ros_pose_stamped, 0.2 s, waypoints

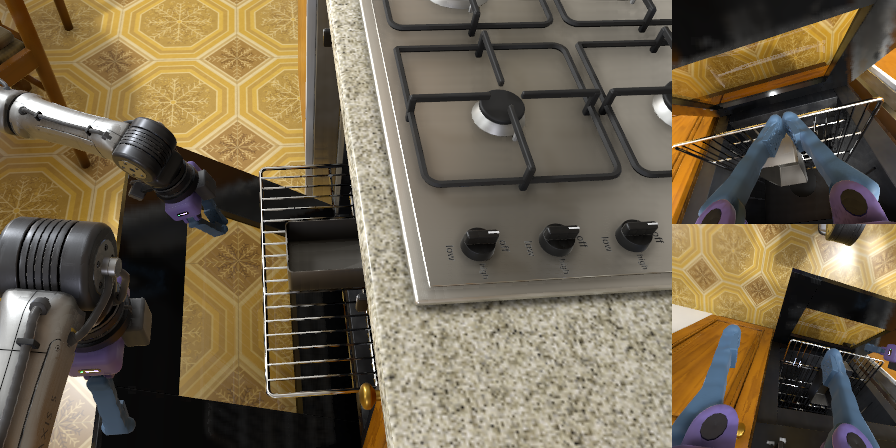R 445 10 814, 0 0 -100, 0 100 0, 100. L 510 354 572, 38 0 -92, 0 100 0, 0. Camera 612 -253 1438, 9 57 -82, 99 -9 5
right_pose: {position: {x: 0.4449, y: 0.0097, z: 0.8140}, orientation: {x: 0.000, y: 1.000, z: 0.000, w: 0.000}}
right_gripper: {position: 0.1000}
left_pose: {position: {x: 0.5104, y: 0.3538, z: 0.5722}, orientation: {x: 0.001, y: 0.981, z: 0.000, w: 0.195}}
left_gripper: {position: 0.0000}

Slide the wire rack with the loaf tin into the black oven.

right_pose: {position: {x: 0.4449, y: 0.0097, z: 0.8139}, orientation: {x: 0.000, y: 1.000, z: 0.000, w: 0.000}}
left_pose: {position: {x: 0.5290, y: 0.3215, z: 0.5364}, orientation: {x: 0.001, y: 0.985, z: 0.000, w: 0.170}}
left_gripper: {position: 0.0001}
